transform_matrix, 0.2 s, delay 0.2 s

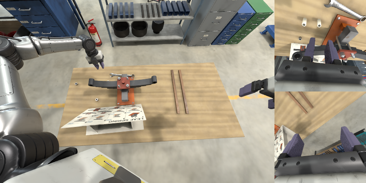R 530 -330 1237, 0 0 -100, 0 -100 0, 94. L 472 458 1016, -11 -19 -98, 58 -81 9, 27. Base. Camera 211 26 1595, 33 17 -93, 46 -89 0
right matrix: 1.000 0.000 0.001 0.530 0.000 -1.000 0.000 -0.330 0.001 0.000 -1.000 1.237; gripper: 0.094
left matrix: 0.809 0.579 -0.105 0.472 0.556 -0.810 -0.186 0.458 -0.193 0.092 -0.977 1.016; gripper: 0.027
base: 0.000 0.000 0.000

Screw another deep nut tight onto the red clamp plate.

right matrix: 1.000 0.000 0.000 0.530 0.000 -1.000 0.000 -0.330 0.000 0.000 -1.000 1.237
left matrix: 0.705 0.695 -0.137 0.434 0.657 -0.714 -0.241 0.537 -0.265 0.080 -0.961 0.977
